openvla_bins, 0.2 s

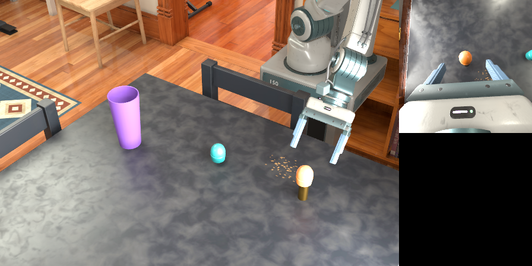R 281 43 1302, -36 93 8, -79 -35 51, 98. Camera 985, -4 -78 -62

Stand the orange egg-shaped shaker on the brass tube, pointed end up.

133 103 119 128 128 128 255
